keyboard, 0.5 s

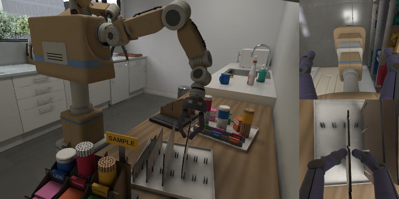R 156 347 610, -22 88 -43, -94 -7 35, 7, tips 0 -11 146, 0 13 147. L -213 134 1305, 0 100 0, 85 0 -52, 126, tips 0 75 146, 0 -74 147. Base. Camera 1309, 1 32 95, 100 -3 0

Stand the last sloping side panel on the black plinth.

R> r12 x7 thumb 0 13 -5 index 0 -19 -8
